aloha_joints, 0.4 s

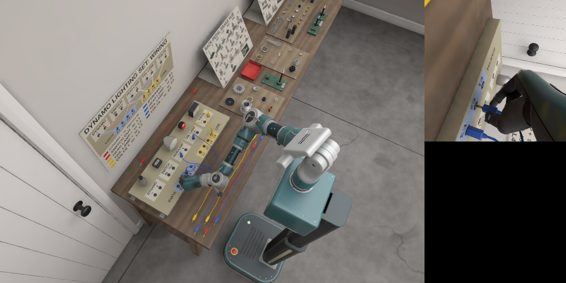R joints 54 26 -108 98 -24 -58 37, 526 32 36, 77 -29 -56, 36 93 2, 1, tips 16 35 124, 16 57 126, 6 44 65, -10 42 58, -22 41 53. Torso joints 878. Base. Camera 161 444 1482, 21 -41 -89, -87 -49 2
[0.948, 0.450, -1.881, 1.714, -0.411, -1.018, 0.638, 0.01, 0.016, 0.035, 0.124, 0.016, 0.057, 0.126, 0.006, 0.044, 0.065, -0.010, 0.042, 0.058, -0.022, 0.041, 0.053, 0.878, 0.000, 0.000, 0.000]

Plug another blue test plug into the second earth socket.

[0.943, 0.447, -1.881, 1.706, -0.415, -1.015, 0.641, 0.00, 0.016, 0.042, 0.123, 0.017, 0.050, 0.123, 0.006, 0.044, 0.065, -0.010, 0.042, 0.058, -0.022, 0.041, 0.053, 0.878, 0.000, 0.000, 0.000]
